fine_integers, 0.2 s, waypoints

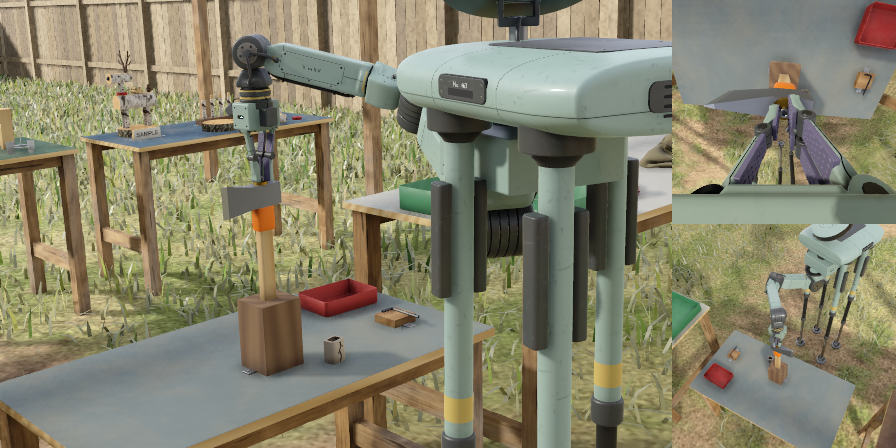R 769 222 422, 0 0 -100, 40 -92 0, 10. Base. Camera -1097 818 784, 90 -37 -24, -39 -92 -4
76906,22196,42174,30737,6339,59,1003,0,0,0

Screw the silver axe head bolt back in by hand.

76971,22273,42174,31329,-1695,44,0,-4,15,0
